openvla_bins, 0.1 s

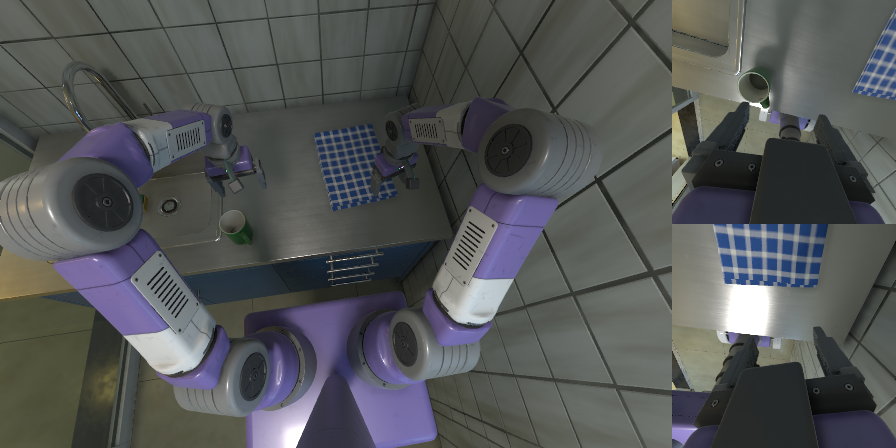R 145 -110 809, 0 41 91, 89 -42 19, 80. L -237 -96 752, 0 41 91, 97 -21 9, 94. Camera 884, 0 -41 -91

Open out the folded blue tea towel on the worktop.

114 126 135 129 122 113 198 115 138 134 128 127 124 255
